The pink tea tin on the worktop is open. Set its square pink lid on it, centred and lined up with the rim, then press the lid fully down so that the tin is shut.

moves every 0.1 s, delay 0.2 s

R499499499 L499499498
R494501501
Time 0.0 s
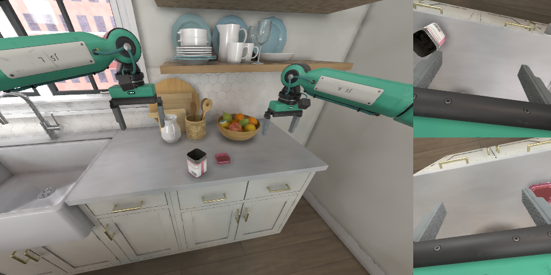C532 R578571369500600500401500485110e638530298 L455552347500600501401500485110e385512285

R486505504
R478509509
R470513512
R464517515
R460520517e468498527
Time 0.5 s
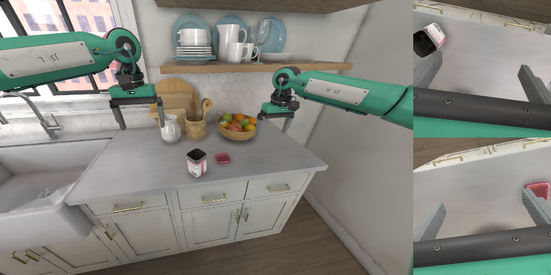C532 R571575372500600499401500485110e634529302 L454552347500600501401500485110e385512285

R458523518
R457524518
R459526518
R460528518501500500500
R462531516
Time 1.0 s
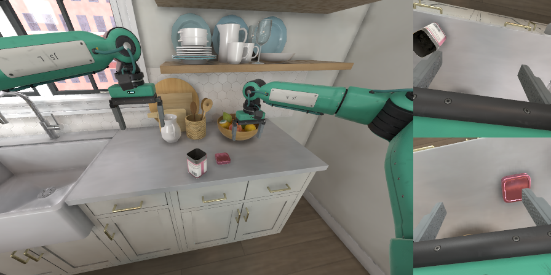C532 R549587383500600499401500485110e618529316 L455552347500600501401500485110e386512285

R465534515e465514521
R472534512e470514517
R480532508
R489527504
R495520502 L501499499
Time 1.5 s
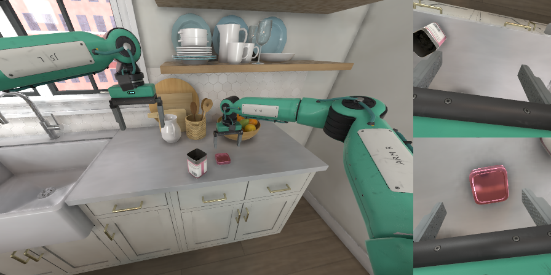C532 R531606391500600499401500485110e600536328 L455552347500600500401500485110e386512285

R499511500
R500503499
hold
hold
hold
hold
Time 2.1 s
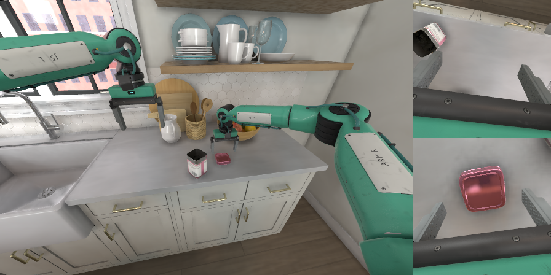C532 R528614393500600500401500485110e596541331 L455552347500600500401500485110e386512285

R501498498
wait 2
R500500499
R499505500
R499512501
R499519502
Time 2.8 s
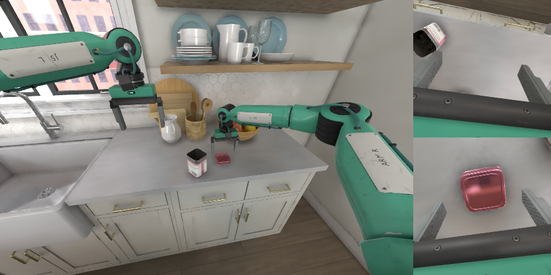C532 R529614393500600500401500485110e597541330 L455552347500600500401500485110e386512285

R499523502
R499522500
R499518499500499500500
R499511499
R500506499
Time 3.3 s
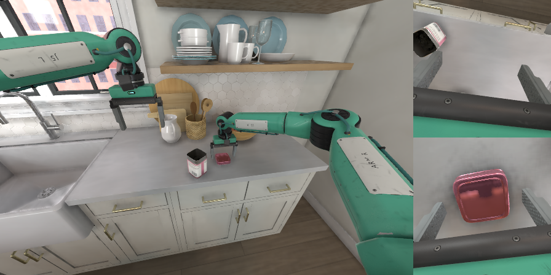C532 R528624394500600500401500485110e595547332 L455552347500600500401500485110e386512285

hold
hold
R500499499501500500460
R500499499500500500460
R500499499500500500460
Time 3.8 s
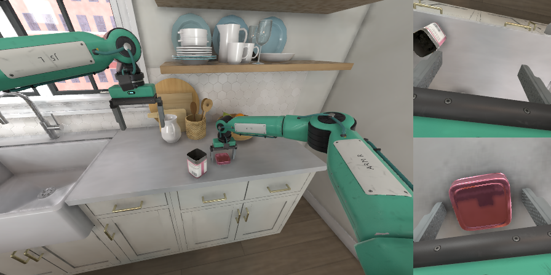C532 R528628394500600500401500484110e594549333 L455552347500600500401500485110e386512285

R500499499500500500481
hold
hold
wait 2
R500491498e497494500
R499481498
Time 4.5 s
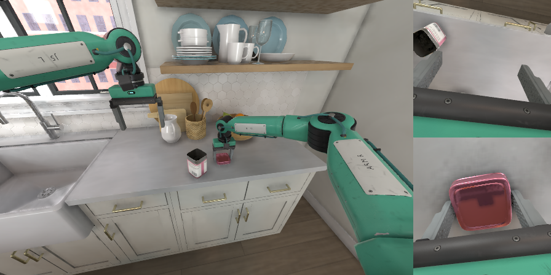C532 R528628394500600500401500484081e594549333 L455552347500600500401500485110e386512285

R498470498500497500500
R496463496500493500500
R492455494500490500500
R488451491500488500500
R483451488500487500500e490478497
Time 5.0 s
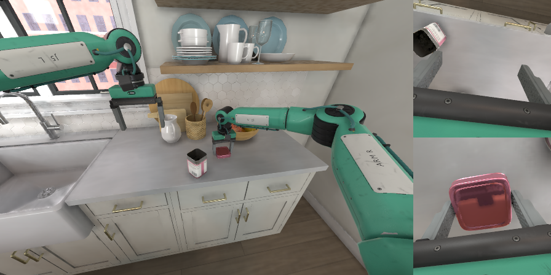C532 R526614393500600500403500477081e595543331 L455552347500600500401500485110e386512285

R479454485500487500500
R474458482500487500500
R469462479500487500500
R465470476500487500500
R462477475500487500500e474488501
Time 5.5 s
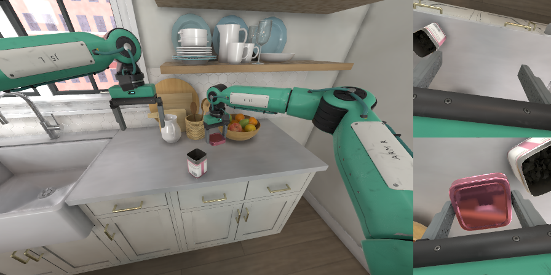C532 R517591387500600500410500456081e591531329 L455552347500600500401500485110e386512285

R465486476500487500500e475491501
R470494479500487500500
R478500485500489500500
R486502490500492500500
R494501494500496500500
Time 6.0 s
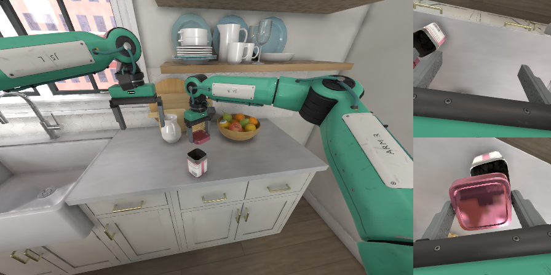C532 R496580374500600500426500433081e580525330 L455552347500600500401500485110e386512285

hold
hold
hold
R501506497501500500500
R502514495503500500500
R503522496504500501500
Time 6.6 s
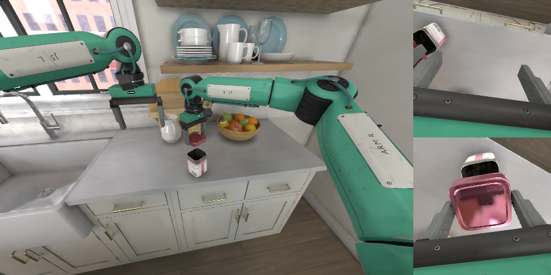C532 R493581372500600500429500429081e577525330 L455552347500600500401500485110e386512285

R503526497505500501500
R502524498505500500500
R501519498504500500500
R500513499e498504502
R500507499
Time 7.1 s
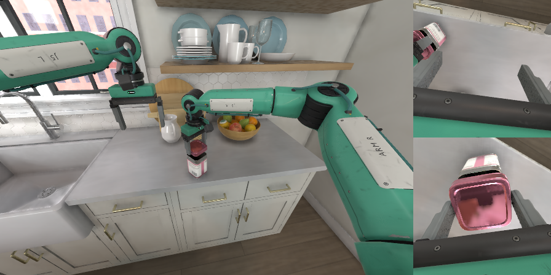C532 R494591371500600507430505429081e580529331 L455552347500600500401500485110e386512285

R501503499
hold
hold
hold
R500499499
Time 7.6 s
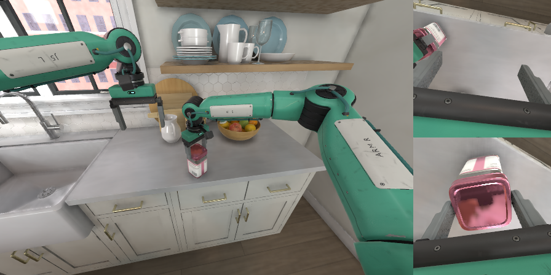C532 R494597371500600509429507429081e580530331 L455552347500600500401500485110e386512285

R500501500
R500502500
R500502500
R500502500
R501502501
R501502501
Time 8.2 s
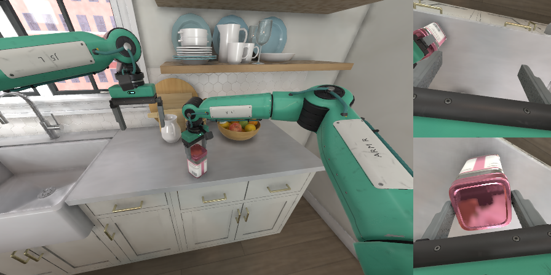C532 R494598371500600509429507429081e580530332 L455552347500600500401500485110e386512285

R500503500
R500503499
hold
hold
hold
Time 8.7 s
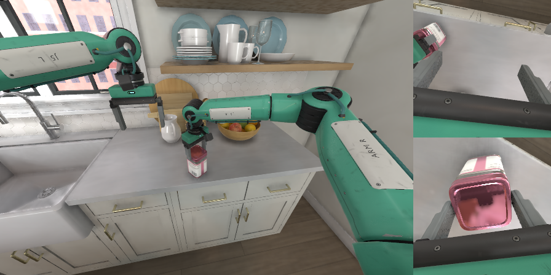C532 R494600372500600509429506429081e580532332 L455552347500600501401500485110e386512285

R501501498498500500500
R501503498495500500500
R500504498493500500500
R500504499494500500500
R501505499
R501505499
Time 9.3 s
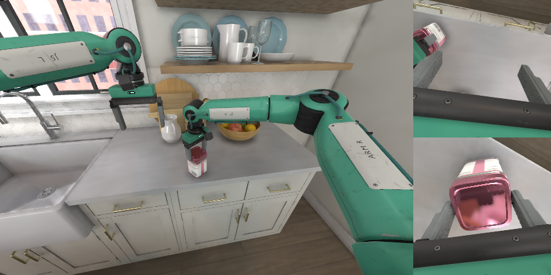C532 R494602371500600503429502429081e579534333 L455552347500600501401500485110e386512285

R501506499500500500500
R501508499
R501509499
R501507499
R501502499
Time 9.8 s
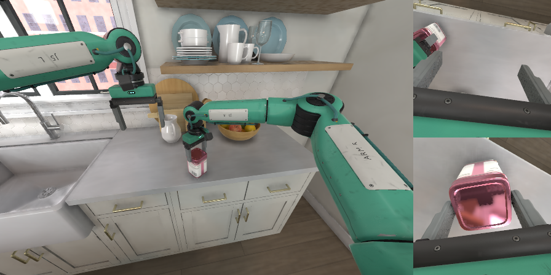C532 R494603372500600500430500429081e578536334 L455552347500600501401500485110e386512285

R501497499
R501496499
hold
hold
hold
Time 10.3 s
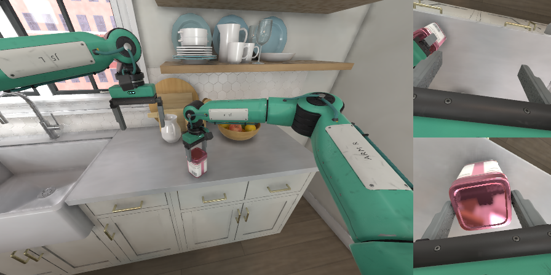C532 R494603371500600500430500429081e579535333 L455552347500600500401500485110e386512285

hold
R500498499
hold
hold
hold
R501499499500500500518
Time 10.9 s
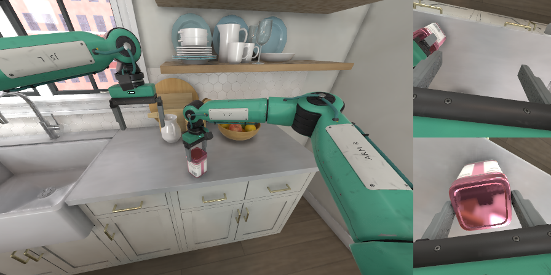C532 R494603371500600500430500429081e579535333 L455552347500600500401500485110e386512285

R501500499
hold
hold
R500498499500500500503
R500492499
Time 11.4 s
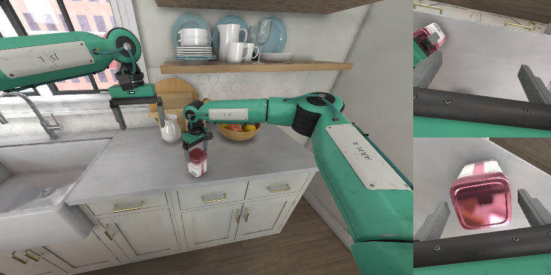C532 R494603371500600500430500429099e579535333 L455552347500600501401500485110e386512285

R501485498500500500504
R502477497e499489497
R502471497500500500503e499485495
R504466496
R506464493
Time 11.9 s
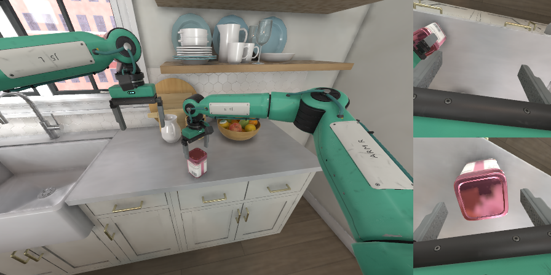C532 R494595371500600500429500429109e579532332 L455552347500600500401500485110e386512285

R508466492
R509472491
R509479491
R508485492
R504492495
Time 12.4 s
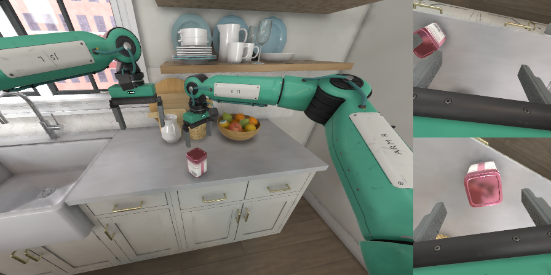C532 R498578368500600500430500429109e582524329 L455552347500600501401500485110e386512285

hold
hold
hold
R501499498
hold
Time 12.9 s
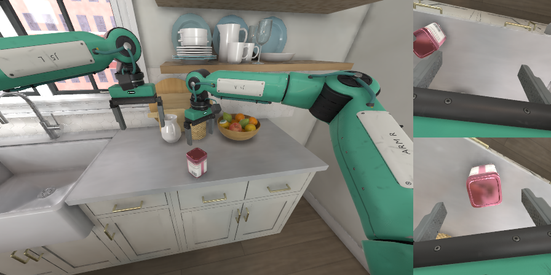C532 R499575366500600500430500429109e584522328 L455552347500600500401500485110e386512285

hold
hold
hold
hold
hold
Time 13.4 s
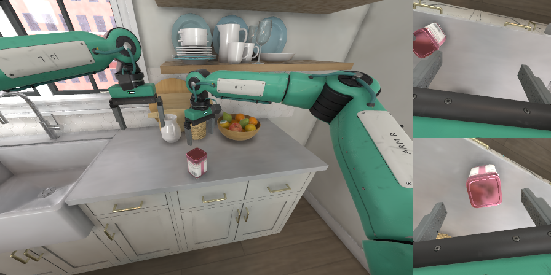C532 R499575366500600500430500429109e584522328 L455552347500600500401500485110e386512285

hold
hold
hold
hold
hold
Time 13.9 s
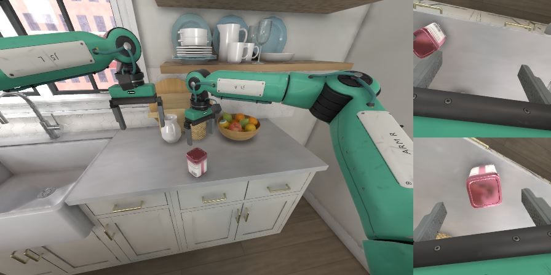C532 R499575366500600500430500429109e584522328 L455552347500600500401500485110e386512285

done
